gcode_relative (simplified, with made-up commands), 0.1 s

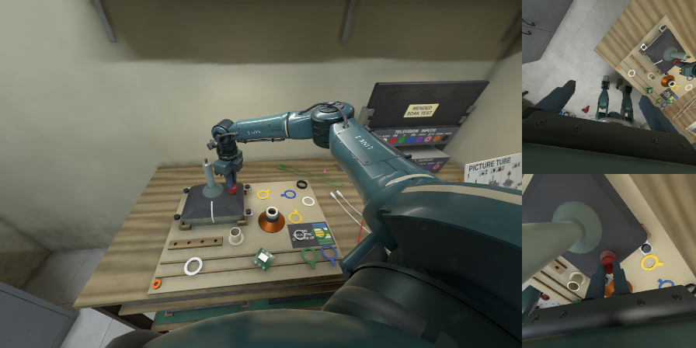R 567 -236 146, 0 0 -100, 51 -86 1, 14. L 500 182 564, 0 0 -100, 0 -100 0, 110. Base. Head -34 39. Camera 100 -48 582, 64 -44 -62, -57 -82 0

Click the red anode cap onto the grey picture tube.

T1 G91 G1 X0.0 Y0.0 Z0.0 A0.0 B0.0 C0.0 S0.0
